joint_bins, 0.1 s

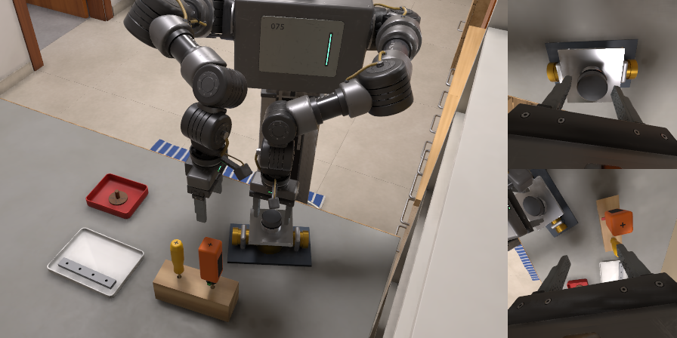R joints 118 11 -123 73 -72 34 -108, 617 -174 284, 0 0 -100, 97 -22 0, 80. L joints 101 -8 -113 84 -66 13 -9, 497 -37 123, 1 0 -100, -21 -98 0, 68. Torso joints 748. Base. Camera 1359 -41 1094, -73 -4 -69, -9 100 3

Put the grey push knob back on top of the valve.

128 128 128 128 128 128 128 185 129 128 129 129 127 128 129 158 128 128 128 128
